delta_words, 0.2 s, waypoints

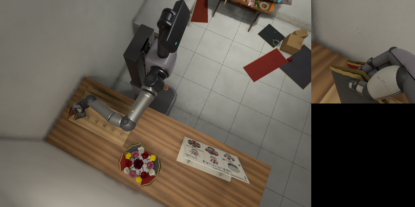R -523 1221 220, -23 84 -49, -90 1 43, 3, tips 16 29 104, 17 46 105, 3 43 104, -11 40 101. Base. Camera 1427, 1 97 23, 100 -1 0

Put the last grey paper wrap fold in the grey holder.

R right 7 up 38 near 20 close 3t502540475i498473484m501490493r501496498 B500500500
